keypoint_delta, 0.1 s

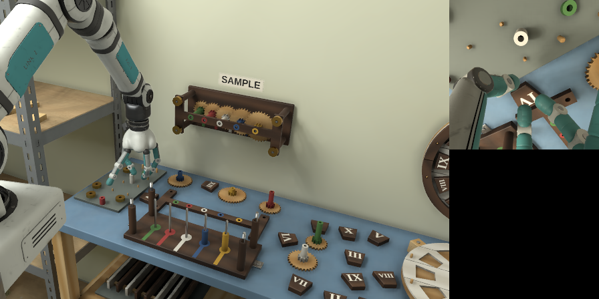R -224 612 1097, 1 100 -1, 95 -1 -32, 27, tips 0 -22 147, 113 -36 129, 13 18 146, -12 18 146, -112 -36 130. Base. Camera 688, 3 43 90, 100 -6 0

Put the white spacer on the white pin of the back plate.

R472509532498500496502501508t500499500i500500500m499500500r499501500l500500500 B500500500
